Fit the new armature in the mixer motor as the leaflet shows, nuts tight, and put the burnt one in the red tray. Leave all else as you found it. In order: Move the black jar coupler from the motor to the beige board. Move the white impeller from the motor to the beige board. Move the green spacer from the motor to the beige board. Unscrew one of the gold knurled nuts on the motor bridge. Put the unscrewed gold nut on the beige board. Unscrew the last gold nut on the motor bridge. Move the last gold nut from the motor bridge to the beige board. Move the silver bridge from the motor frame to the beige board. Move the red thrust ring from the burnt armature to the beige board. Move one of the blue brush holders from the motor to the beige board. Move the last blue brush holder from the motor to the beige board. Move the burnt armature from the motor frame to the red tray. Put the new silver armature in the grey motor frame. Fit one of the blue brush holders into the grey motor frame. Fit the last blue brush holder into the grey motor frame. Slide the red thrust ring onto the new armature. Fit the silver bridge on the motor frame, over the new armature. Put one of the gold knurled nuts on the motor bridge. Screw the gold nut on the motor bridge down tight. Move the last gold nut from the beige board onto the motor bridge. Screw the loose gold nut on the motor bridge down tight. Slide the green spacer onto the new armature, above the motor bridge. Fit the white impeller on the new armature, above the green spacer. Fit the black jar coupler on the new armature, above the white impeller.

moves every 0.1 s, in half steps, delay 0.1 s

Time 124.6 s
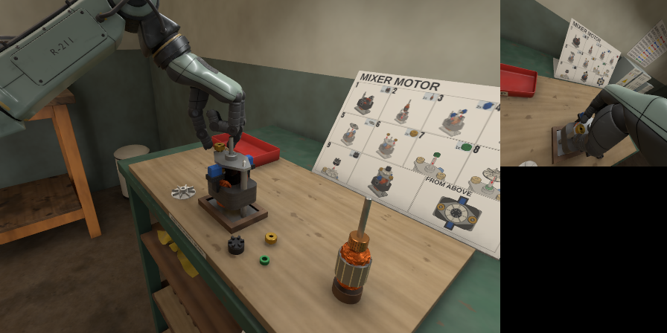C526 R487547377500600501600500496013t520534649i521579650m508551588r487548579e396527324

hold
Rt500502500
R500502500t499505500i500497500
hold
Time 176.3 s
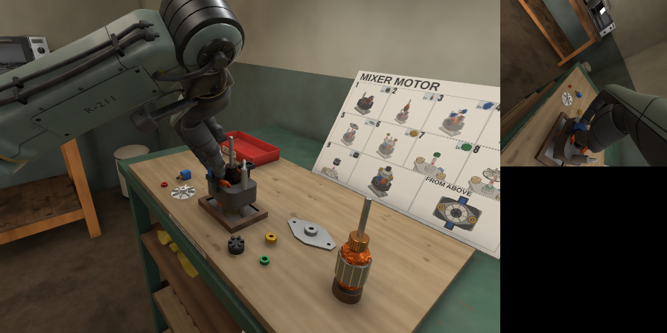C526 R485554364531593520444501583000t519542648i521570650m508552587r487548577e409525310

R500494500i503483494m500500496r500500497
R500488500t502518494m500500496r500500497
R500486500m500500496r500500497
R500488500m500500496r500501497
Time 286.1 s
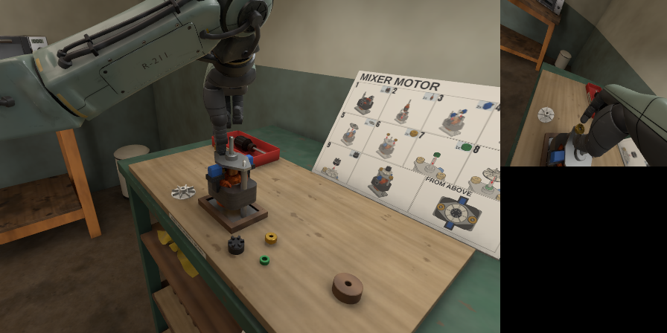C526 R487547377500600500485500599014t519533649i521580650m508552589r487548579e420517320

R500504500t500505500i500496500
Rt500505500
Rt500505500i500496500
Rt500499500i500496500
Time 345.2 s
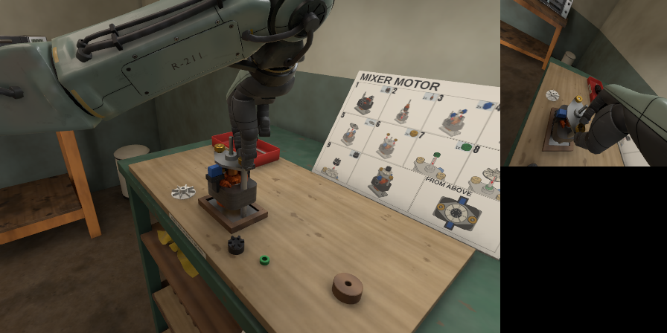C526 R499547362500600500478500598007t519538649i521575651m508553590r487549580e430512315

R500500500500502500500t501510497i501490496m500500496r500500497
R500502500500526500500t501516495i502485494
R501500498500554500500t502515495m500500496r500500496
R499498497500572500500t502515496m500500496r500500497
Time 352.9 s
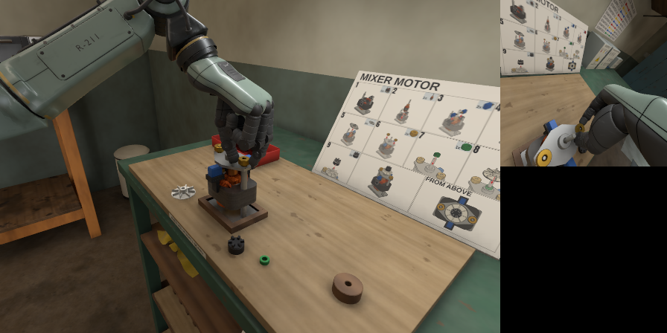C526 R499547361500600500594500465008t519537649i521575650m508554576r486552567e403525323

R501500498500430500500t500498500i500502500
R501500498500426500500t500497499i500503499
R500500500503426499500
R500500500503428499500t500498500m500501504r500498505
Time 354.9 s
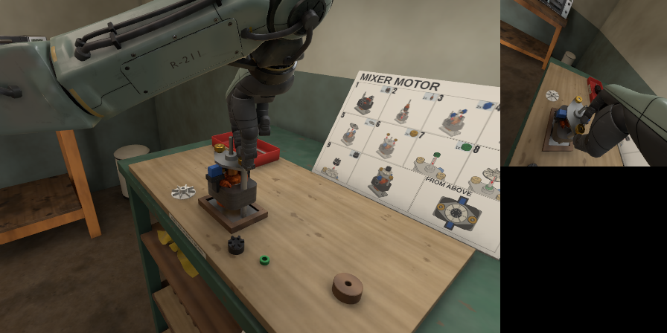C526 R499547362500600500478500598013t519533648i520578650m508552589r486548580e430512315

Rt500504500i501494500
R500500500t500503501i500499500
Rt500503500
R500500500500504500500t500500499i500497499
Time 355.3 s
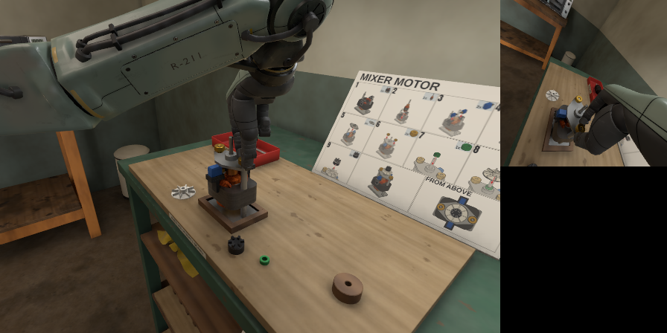C526 R499547362500600500478500598007t519538649i521574651m508552589r486548580e430512315

R500500500500528500500t500505498i501491498m500500499r500500499
R500500500500556500500t501510497i502486496m500500496r501500496
R499500497500574500500t502515496i503483495
R499500497500580500500m500500496r500500496
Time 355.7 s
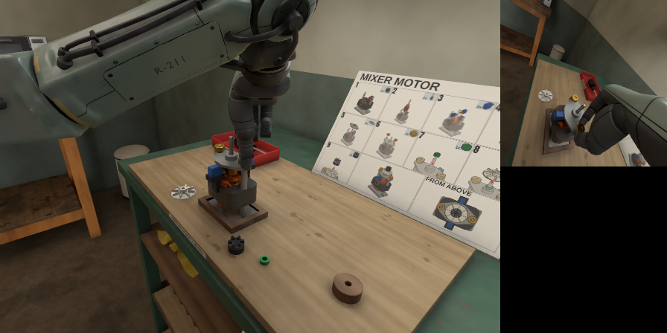C526 R499547362500600500508500600005t519538648i521572650m508552587r487548577e421519313

R499500497500580500500m500500496r500500497
R499500497498578499500m500500496r500500497
R499500497499574497500m500500496r500501497
R499500497499572497500m500500496r500501497
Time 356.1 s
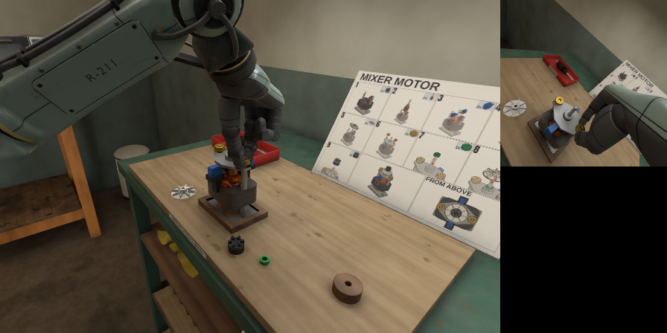C526 R499547362499600500564500577004t519539648i522572651m508553582r487548573e407525313

R498500499498572499500
R498500499498572499500m500500497r500501497
R498500499498570499500
R498500499498570499500m500501497r500501498
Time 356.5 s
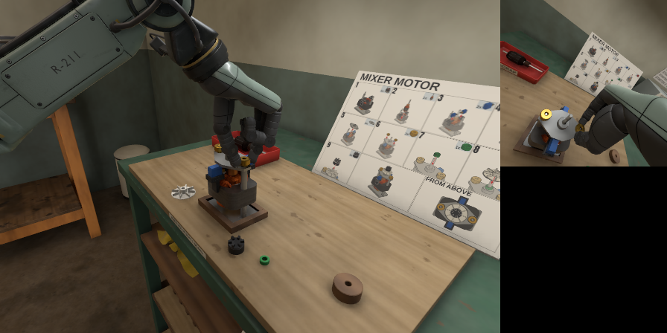C526 R499547361500600501595500532004t519539648i522572651m508553578r487550570e401527316

R498500499498572499500r500501498
R498500499498572499500
R498500499497568501500
R498500499497546501500
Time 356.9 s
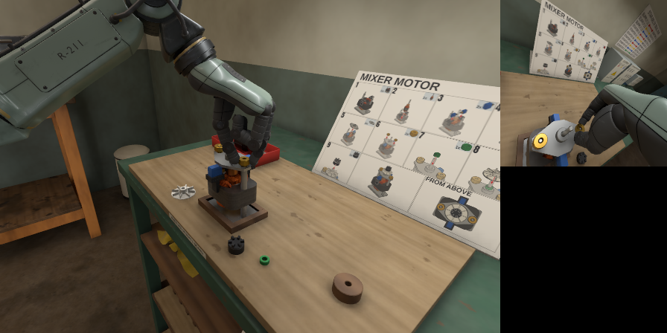C526 R499547361501600501597500477005t519539648i522572651m508554576r487551567e402525323

R500500500498518499500
hold
hold
R500500500499502502500t502509498i501491497r500501500
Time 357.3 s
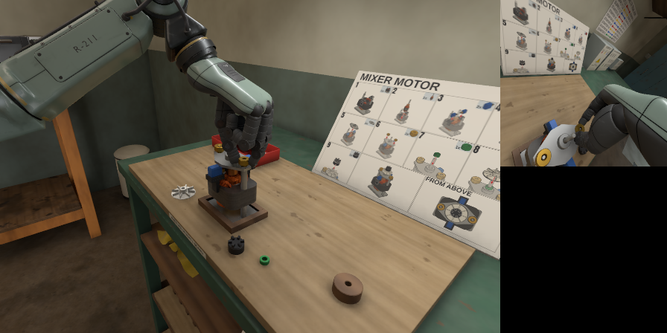C526 R499547361501600500593499463005t520539648i522572651m508554576r487551567e403525324

R500500500499506502500t500501500i500498500r500501500
R498498499t500499500i500501500r500499500
R498498499500496500500r500499500
R500500500502470501500t500499500i500500499
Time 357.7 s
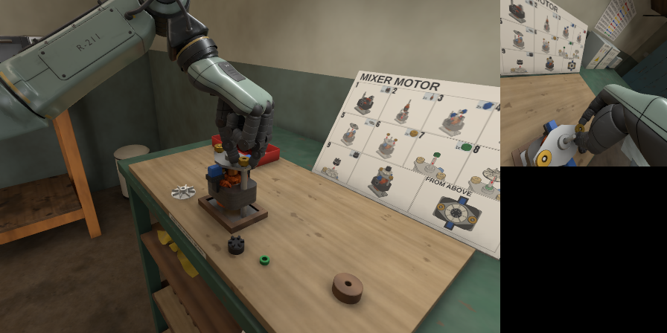C526 R499547361500600500592500461007t519537649i522573651m508554576r487551567e404524324

R500500500502442501500i500501500
R501498498500428500500t500496500i500503500
R501498498501426498500t500495500i499507500m500500502r500499505
R500500500503428499500i498506499m500499509r500497507
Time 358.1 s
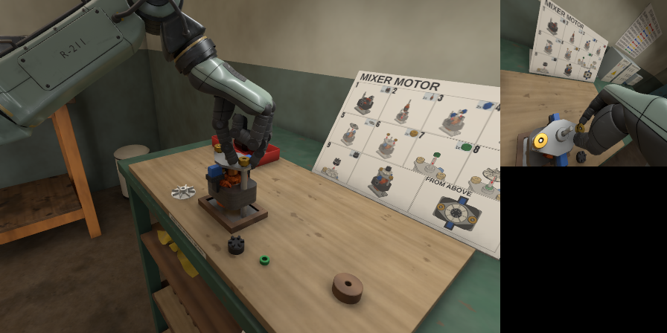C526 R499547361500600499600500504011t519535649i522576651m508554576r487550567e401527318

R502500501502428501500t500499500i499503499m500499510r500497508
R502498501502426501500t500501500i499500500m500498506r500499507
R502498501502426501500m499499504r500501505
R500498500502426501500i500499500m499500503
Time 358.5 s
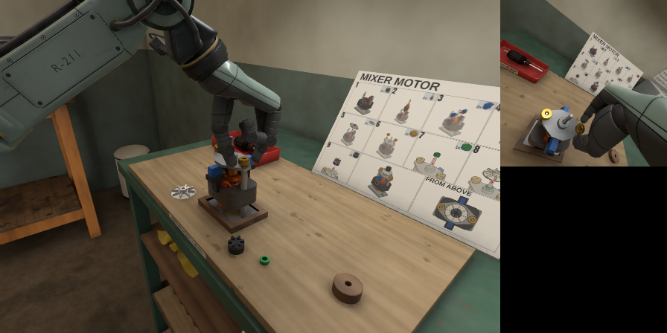C526 R499547361500600499582500557014t519533649i520581650m508552585r487548577e405526313

R500500500502426501500
R502500501502424501500m500501502r500500501
R502498501502418501500m500501502
R502498501502416501500
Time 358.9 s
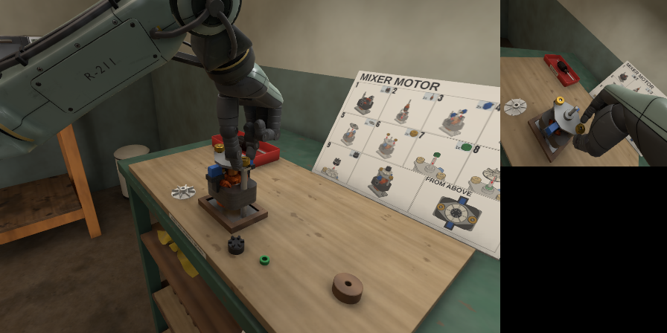C526 R499547362500600500537500593014t519533649i521580650m508552588r487548579e417521312

R502498501502420501500
R500498500499428502500
R500498500499454502500
hold
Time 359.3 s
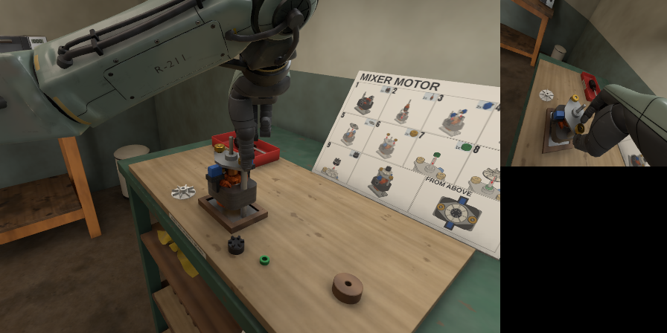C526 R499547362500600500481500598014t519533649i521580650m508552589r487548580e430512315

hold
R498498499500500500500
Rt500501500i500499500
R500502500t500505500i500495500
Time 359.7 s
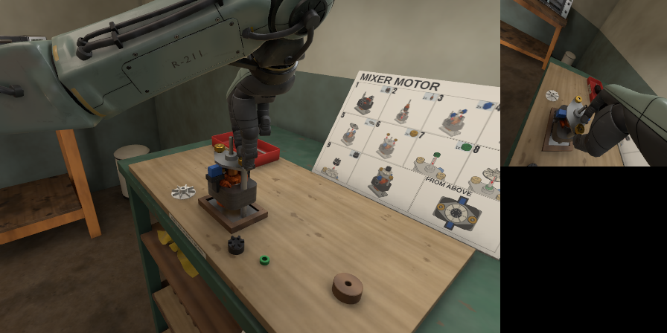C526 R499547362500600500478500598014t519533649i521580650m508552589r487548580e430512315

R500504500
Rt500505500i500495500
Rt500504500i501495500
Rt500501500i500498500
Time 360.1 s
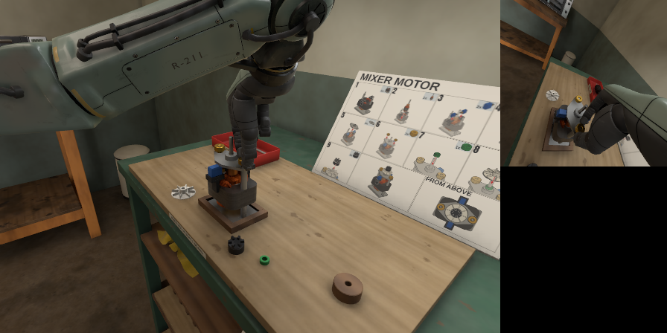C526 R499547362500600500478500598007t519538649i521575651m508553589r487548580e430512315

R500500500500504500500t501506498i501493498m500500498r500500498
R500500500500528500500t502512496i502487496m500500496r500500496
R500500500500558500500t502515495i503485495
R499500497500574500500t501516495i502485495m500500496r500500496
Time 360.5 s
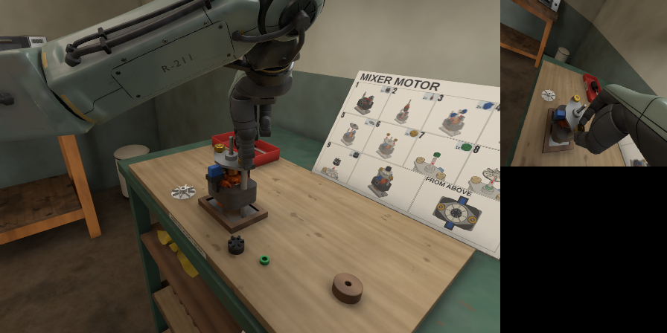C526 R499547362500600500501500600005t520539648i521573650m508553586r487548576e424516313

R499500497500580500500t501515496m500500496r500500497
R500500500501580498500m500500496r500500497
R500500500501576498500m500500496r500501497
R498500499498574499500
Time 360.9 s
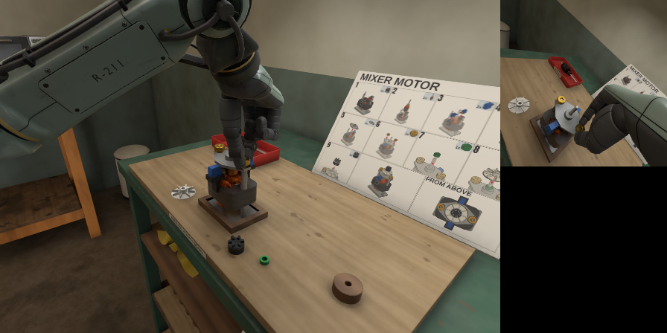C526 R499547361499600501558500582005t519540648i521573650m508553581r487549572e410524312

R500500500498572499500m500500496r500501497
R500500500499572497500
R498500499499572497500m500500497r500501497
R498500499498570499500
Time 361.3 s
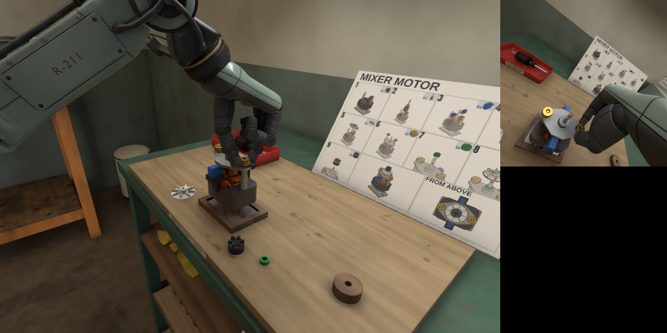C526 R499547361500600501592500538004t519540648i521573650m508553577r487550569e401527315

R500500500498570499500m500501498r500501498
R500500500498572499500
R500500500500572500500
R500500500500570500500
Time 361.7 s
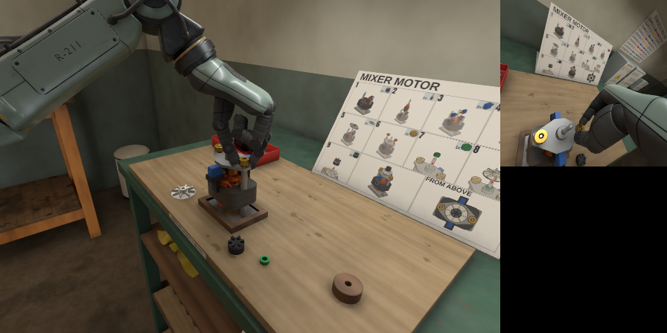C526 R499547361500600501599500484005t520540649i521573650m508554575r487551567e401526321

R500498500498546499500
R500498500497516501500
hold
R501498498500500500500
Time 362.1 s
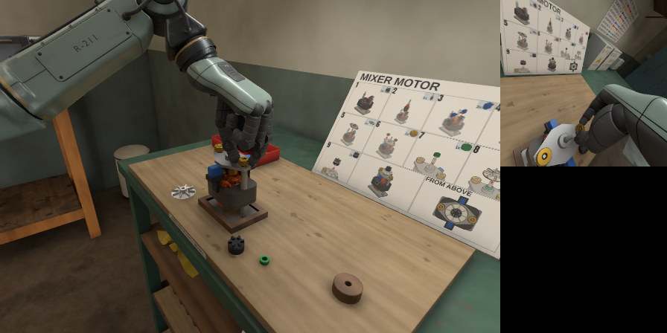C526 R499547361500600500593500464005t520540649i521573650m508554575r487551567e403525324

hold
Rt502513496i502488496r500501500
R501500498500502500500t501505499i501495499
R501500498500506500500t500499500i500501500r500499500
R500498500r500499500
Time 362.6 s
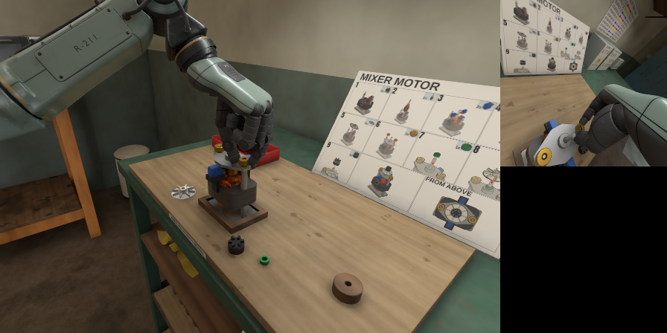C526 R499547361500600500593500462006t520539649i521573650m508554575r487552567e404524324

hold
R500498500500476500500t500500499i500501500
R500498500500444500500t500498500i500502500
R501500498500430500500t500496500i499504500
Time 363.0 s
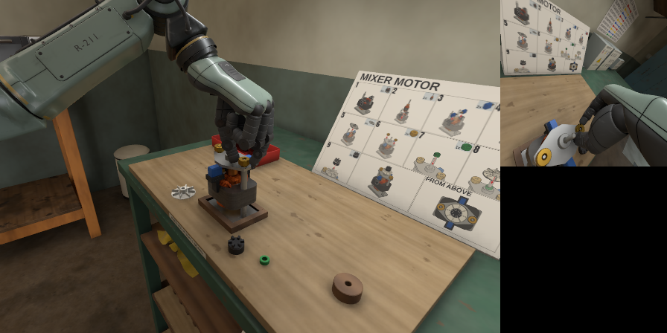C526 R499547361500600500597500474009t520537648i521575650m508554575r487551567e402526322

R501500498500428500500i499503500
R500500500502426501500m500499506r500499505
R499500502503426499500i500501500m500499505r500498509
R502500501503428499500m500499509r500498509
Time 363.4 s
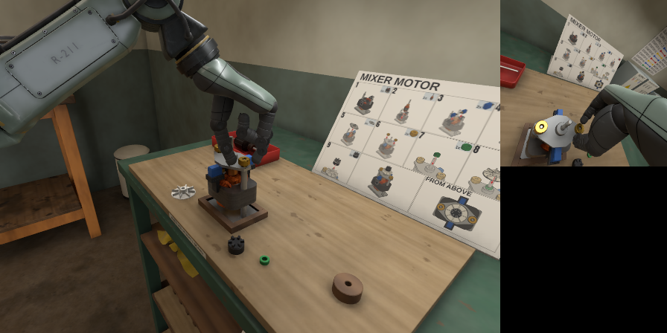C526 R499547361500600499596500529013t520533649i520579650m508553578r487550570e401527315

R500500500502428501500r500499507
R500498500502426501500m500501505
R500500500502426501500m500500503r500500502
R502500501502424501500m500500503r500500501
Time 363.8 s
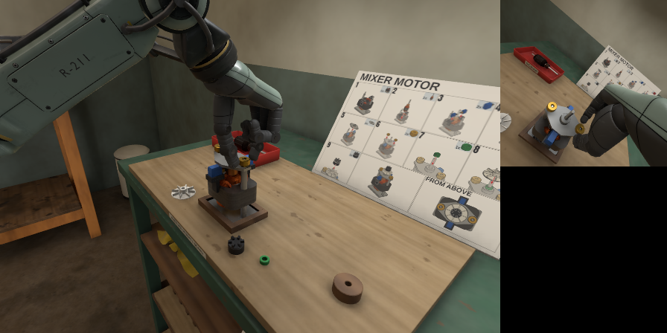C526 R499547361501600500565500576014t520533649i521579650m508553586r487548579e409524312

R502500501501420503500
R500498500499416502500m500500502
R500498500500418500500m500500502
R499498502501424503500
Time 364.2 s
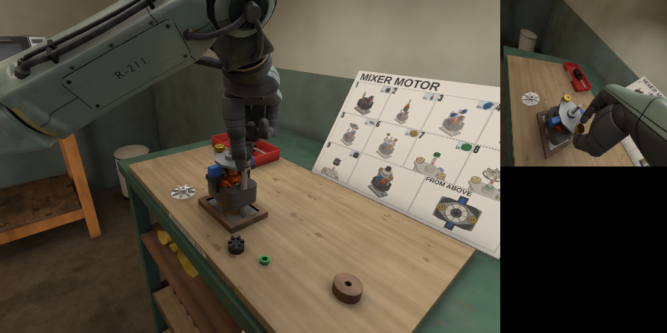C526 R499547361501600499509501600014t520533649i521579650m508552588r487548579e424516313

R499498502501448503500
hold
hold
hold
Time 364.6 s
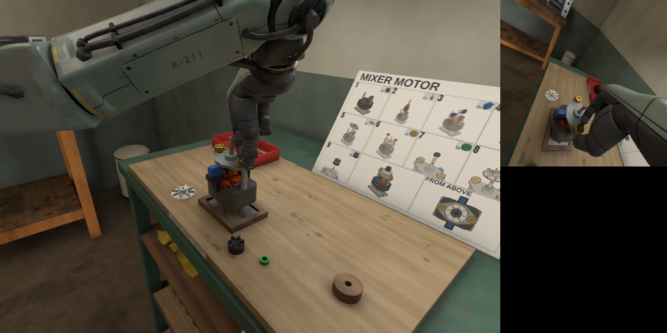C526 R499547362500600500478500598014t520533649i521579650m508552590r487548579e430512315

hold
hold
R500502500t500502500i500497500
R500504500500498500500t500505500i501495500
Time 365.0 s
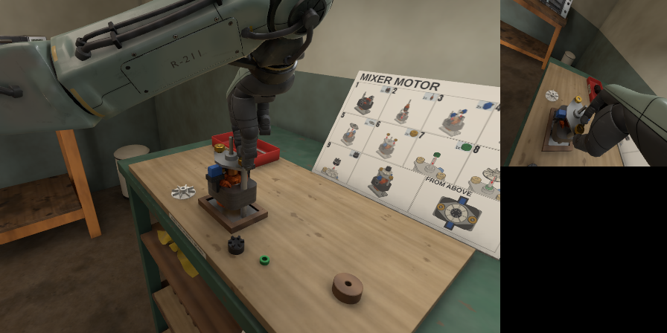C526 R499547362500600500479500598014t520533649i521579650m508552590r487548579e430512315

Ri501495500
R500500500500500500500t500505500i501495500
Rt499500500i500499500
R500502500500506500500t500505498i500494498m500500499
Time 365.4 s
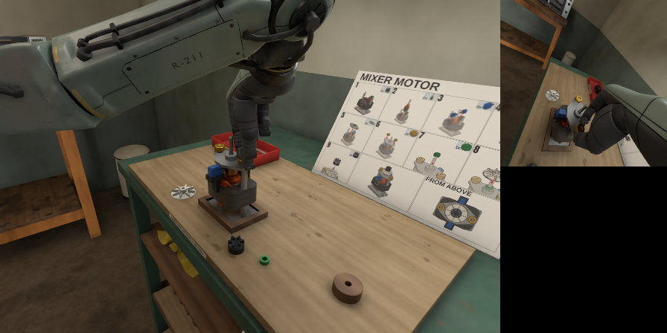C526 R499547362500600500478500598007t520537649i521575651m508552590r487548579e430512315

R500502500500532500500t501511496i501488496m500499496r500500497
R501500498500560500500t502515495i502485495r500500496
R499500497500574500500m500500496
R498500499500580500500m500500496r500500497
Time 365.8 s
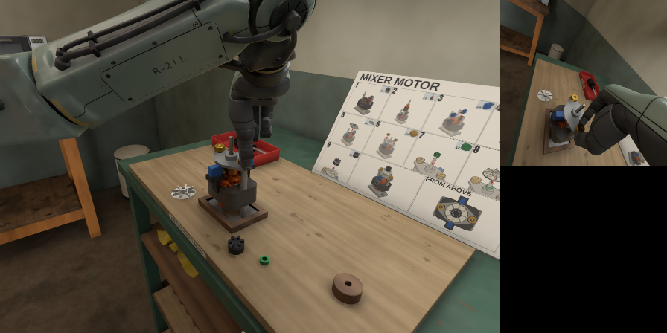C526 R499548362499600500510500600004t519539648i521573650m508552586r487548576e420519313

R500498500501580498500m500500496r500500497
R500498500499576497500m500500496r500500497
R499500497498574499500m500500496r500501497
R499500497500572500500m500500496r500501497
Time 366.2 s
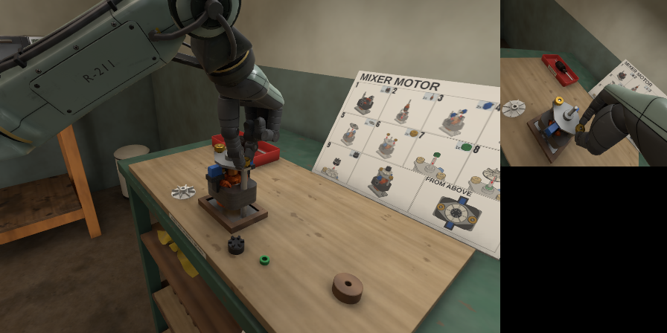C526 R499547361499600500565500576004t518539648i521573650m508552581r487548573e407525313

R498500499499572497500
R500498500499572497500t504513497m500501497r500501497
R500498500498570499500
R498500499498570499500
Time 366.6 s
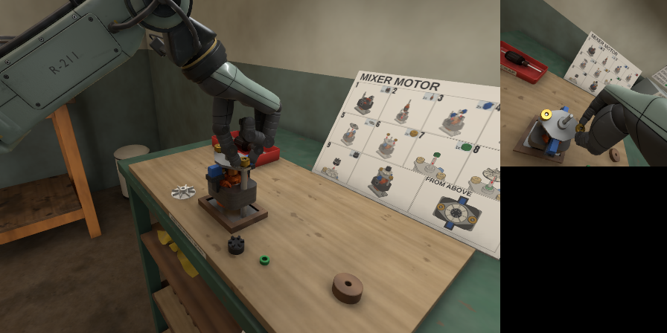C526 R499547361500600501595500530005t519539648i521573650m508553577r487550569e401527316

R498500499498570499500m500501499r499502499
R500500500500570500500
R500498500500568500500
R498498499497544501500
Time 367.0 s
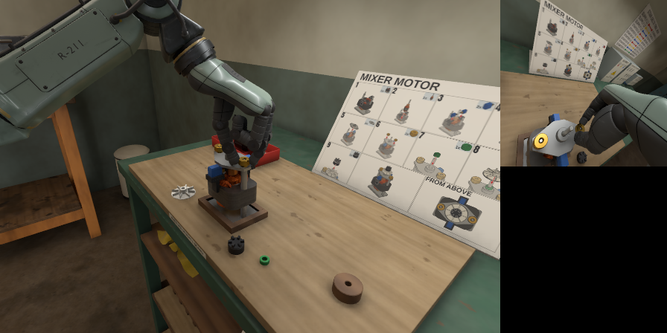C526 R499547361500600501597500476005t519539648i521572650m508554576r486552568e402525323

R500498500497516501500
hold
hold
hold
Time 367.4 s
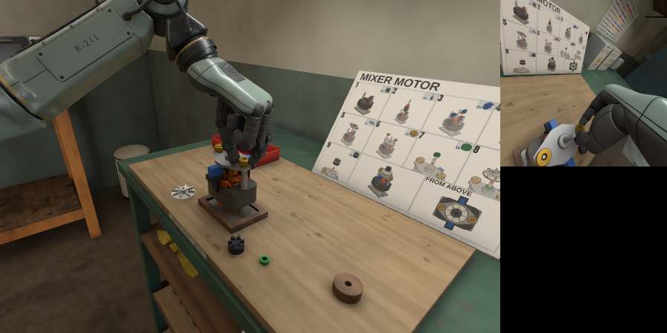C526 R499547361500600500593500463005t519539648i521572650m508554576r486552567e403525324

R500500500500502500500t502511497i501490497
R500498500500506500500t501504499i501496499
Rt500499500i500501500
R500498500500498500500
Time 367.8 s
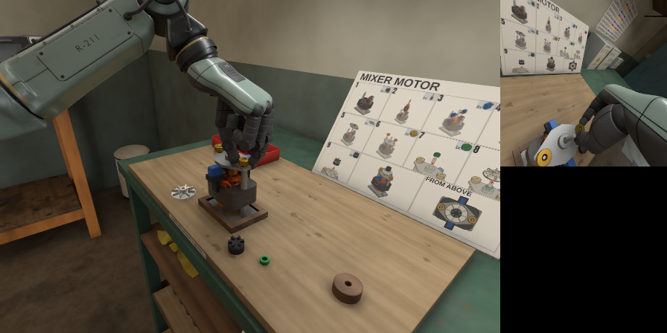C526 R499547361500600500592500461006t519538648i521573650m508554576r486552567e404524325

R500498500500470500500i500501500
R500500500500440500500t501500500i500501500
R501500498500428500500t500498500i499502500
R501500498502428501500t500496500i499503500
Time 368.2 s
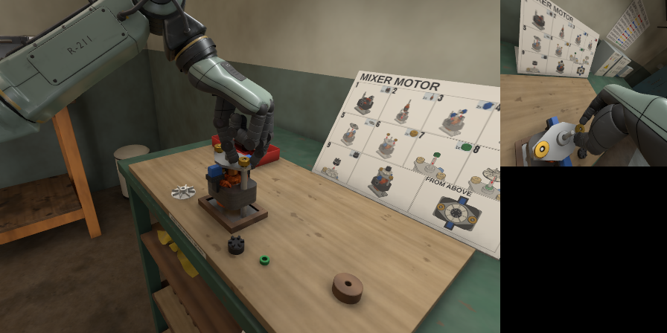C526 R499547361500600499600500490009t520537649i521575650m508554576r486552567e401526319

R500500500502428501500t500497500
R500500500503428499500m500500502r500498505
R500500500503426499500i500501500m500499508r500499506
R500500500502426501500i500501500m500499506r500499506
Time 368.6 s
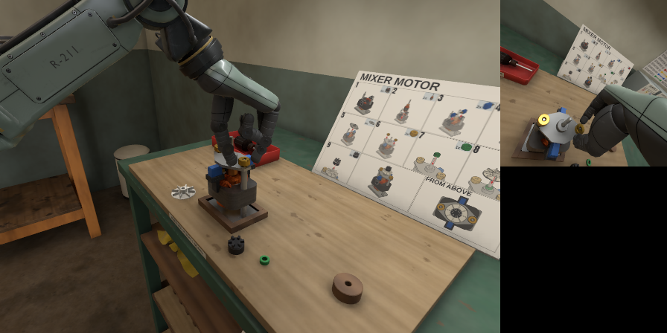C526 R499547361500600499590500544013t519534649i520578650m508554577r486551570e403527314

R502498501502426501500m499499509r501499506
R502500501502426501500m499500506r501499505
R500500500502422501500m500500506r501498505
R500500500501418503500
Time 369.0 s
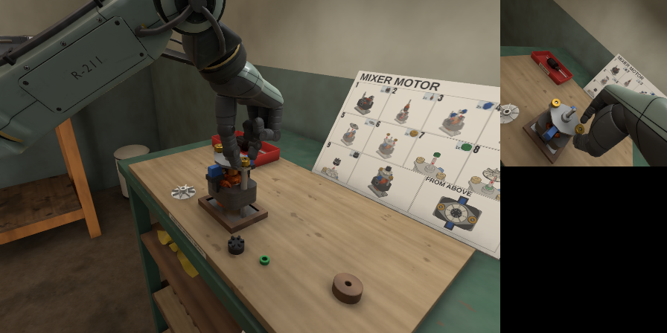C526 R499547362501600500551500586013t519534649i521579650m508552587r487549578e413523312

R500498500499418502500m500500502
R500498500499420502500
R499500502501426503500
R500498500501454503500
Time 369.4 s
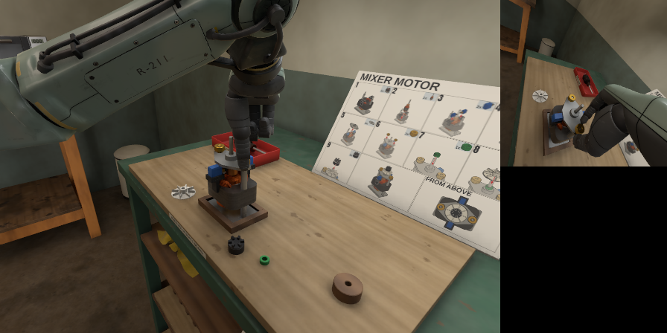C526 R499547362501600500491500600013t519533649i521579650m508552589r487548580e428513314

R500498500
R498498499500498500500
R498500499
hold
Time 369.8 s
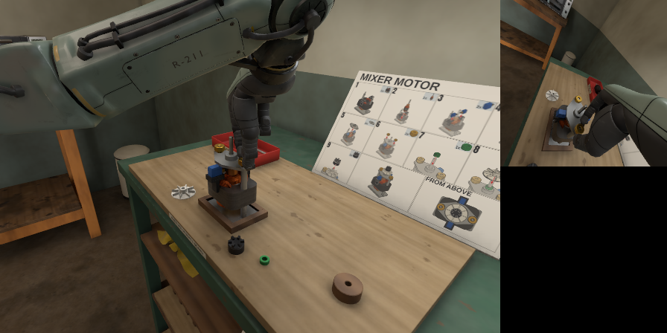C526 R499547362500600500478500598013t519533649i521579650m508552589r487548580e430512315

hold
R500502500t500501500i500499500
R500504500t500505500i500495500
hold
